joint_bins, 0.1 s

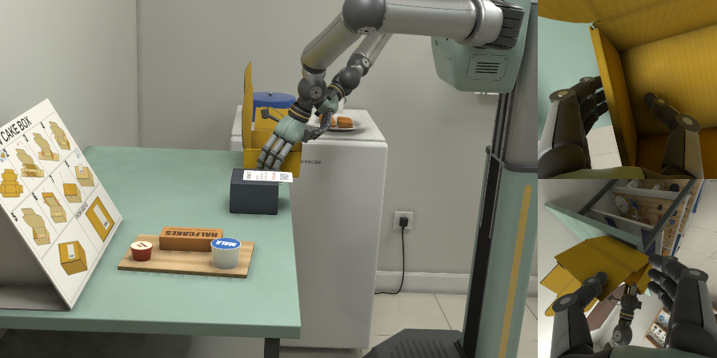R joints 73 77 -116 129 5 -16 -73, 482 -179 78, 62 57 -54, -74 22 -63, 59, tips 0 -39 145, 23 38 147, 0 38 147, -23 38 147. L joints 97 22 -122 102 -55 -23 -126, 580 107 26, 41 0 -91, -35 -92 -16, 50, tips 0 34 144, 23 -34 147, 0 -34 146, -23 -35 147. Torso joints 801. Base. Camera 637 1938 559, -2 -95 -30, -100 1 4

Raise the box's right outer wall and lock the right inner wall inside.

130 126 130 130 124 123 112 124 128 126 128 128 130 128 128 130 128 128 128 128 129 128 128 129 127 129 129 140 128 128 128 128 128 128 128 128 128 128 128 128 126 128 128 128
